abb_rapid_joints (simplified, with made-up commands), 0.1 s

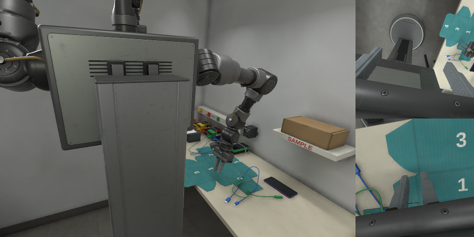R joints 50 82 -122 106 -17 -3 7, 179 -476 69, -2 31 -95, 100 8 0, 21. L joints 162 -3 -103 112 -31 57 -130, 258 -58 640, 0 0 -100, 0 -100 0, 110. Torso joints 913. Base. Camera -494 95 653, 85 -41 -32, -42 -91 3
T_ROB_R: MoveAbsJ [50.5,81.9,-122.3,106.5,-17.4,-3.0,6.8], v10, fine, tool0;
T_ROB_R: g_MoveTo 20.7;
T_ROB_L: MoveAbsJ [162.4,-3.3,-103.3,112.2,-30.8,56.6,-130.2], v10, fine, tool0;
T_ROB_L: g_MoveTo 110.0;
Set_torso [912.8];
Set_base [0.0,0.0,0.0];

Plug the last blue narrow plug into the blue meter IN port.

T_ROB_R: MoveAbsJ [50.6,81.7,-122.2,106.4,-17.6,-2.9,7.0], v300, fine, tool0;
T_ROB_L: MoveAbsJ [162.3,-3.4,-103.6,112.0,-30.8,56.7,-130.5], v300, fine, tool0;
Set_base [-49.3,0.0,0.0];
